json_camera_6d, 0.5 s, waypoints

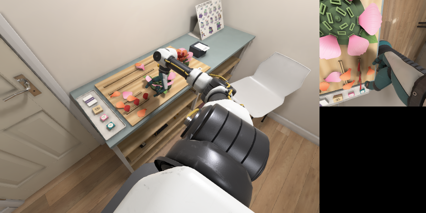R -49 -91 793, -79 54 29, 60 62 50, 40, tips 15 9 124, 15 84 125, 6 44 74, -10 40 66, -21 39 60. Base. Head -53 53. Camera 691, 0 -60 -80
{"arm": {"position": [-0.049, -0.091, 0.793], "rotation": [-0.088, -0.571, 0.816, 0.603, 0.621, 0.500], "gripper": 0.040, "thumb": [0.015, 0.009, 0.124], "index": [0.015, 0.084, 0.125], "middle": [0.006, 0.044, 0.074], "ring": [-0.010, 0.040, 0.066], "little": [-0.021, 0.039, 0.060]}, "base": [0.000, 0.000, 0.000], "head": [-0.926, 0.919]}

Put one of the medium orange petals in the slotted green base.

{"arm": {"position": [-0.082, -0.104, 0.805], "rotation": [-0.564, -0.614, 0.553, 0.666, 0.058, 0.744], "gripper": 0.039, "thumb": [0.015, 0.009, 0.124], "index": [0.015, 0.084, 0.125], "middle": [0.006, 0.044, 0.075], "ring": [-0.010, 0.041, 0.066], "little": [-0.021, 0.039, 0.060]}, "base": [0.000, 0.000, 0.000], "head": [-0.926, 0.919]}
